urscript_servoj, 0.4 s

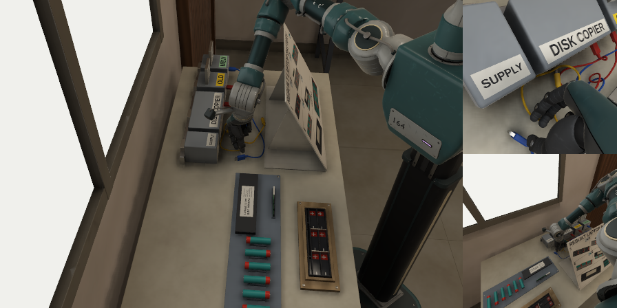R joints 49 96 -95 120 -122 65 -41, 244 -429 33, 0 36 -93, -24 -91 -34, 17, tips 15 31 125, 24 63 125, 6 62 125, -10 40 66, -21 39 60. Torso joints 740. Base. Camera 826 385 1012, -39 -58 -71, -83 55 1
servoj([0.8559, 1.6828, -1.6633, 2.0902, -2.1349, 1.1277, -0.7100])
rq_move(211)
set_thumb([0.015, 0.031, 0.125])
set_index([0.024, 0.063, 0.125])
set_middle([0.006, 0.062, 0.125])
set_ring([-0.010, 0.040, 0.066])
set_little([-0.021, 0.039, 0.060])
set_torso([0.740])
set_base([0.000, 0.000, 0.0000])

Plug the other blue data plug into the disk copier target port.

servoj([0.8481, 1.6693, -1.6697, 2.0754, -2.1431, 1.1165, -0.7023])
rq_move(210)
set_index([0.024, 0.062, 0.125])
set_little([-0.021, 0.039, 0.059])
set_base([0.000, 0.000, 0.0002])
